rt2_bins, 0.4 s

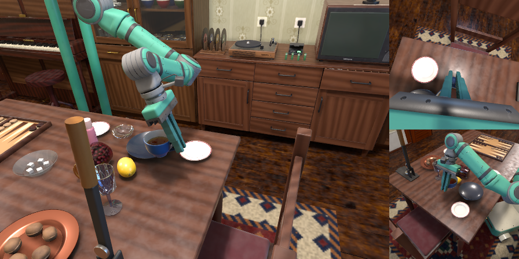R 643 0 888, 28 22 -94, 62 -78 0, 11. Camera 1208 -327 1364, -70 47 -54, 58 81 -4

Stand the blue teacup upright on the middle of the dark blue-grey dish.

0 65 143 121 128 128 132 255
